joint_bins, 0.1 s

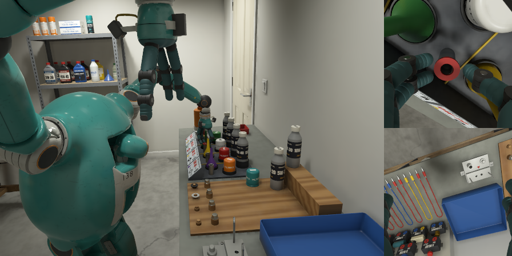R joints -14 147 44 71 -40 109 110, 388 -327 493, 0 0 -100, 0 100 0, 126, tips 0 -75 146, 12 74 147, -12 74 147. L joints 66 113 -90 97 -73 58 -43, 292 611 68, -2 3 -100, 79 -61 -3, 34, tips 0 26 145, 12 -25 147, -12 -25 146. Torso joints 477. Base. Camera 534 -736 572, -22 93 -29, 98 22 -4

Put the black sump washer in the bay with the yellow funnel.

128 128 128 128 128 128 128 255 128 128 128 128 128 128 128 128 128 130 131 131 129 129 134 128 73 128 129 128 128 128 128 128 128 128 128 128 128 128
